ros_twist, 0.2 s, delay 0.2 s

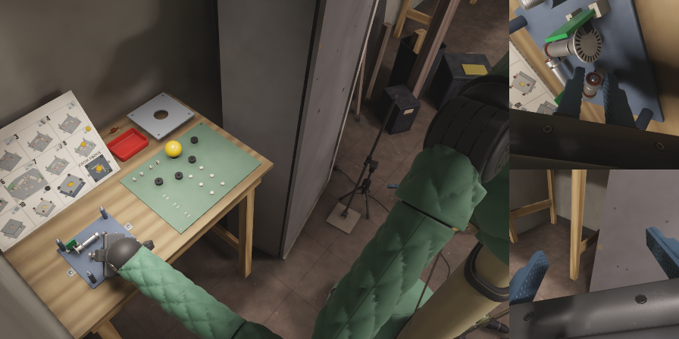R 243 -120 693, 80 58 -14, 59 -73 34, 110. L 658 791 895, 65 10 -75, -66 56 -50, 22. Base. Camera -17 894 1983, 44 -45 -78, -69 -72 3

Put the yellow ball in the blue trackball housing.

right_twist: {linear: {x: 0.000, y: 0.000, z: 0.000}, angular: {x: 0.00, y: 0.00, z: 0.00}}
right_gripper: {position: 0.110}
left_twist: {linear: {x: -0.020, y: -0.050, z: 0.122}, angular: {x: -0.15, y: 0.04, z: 0.13}}
left_gripper: {position: 0.062}
cmd_vel: {linear: {x: 0.000, y: 0.000}, angular: {z: 0.00}}
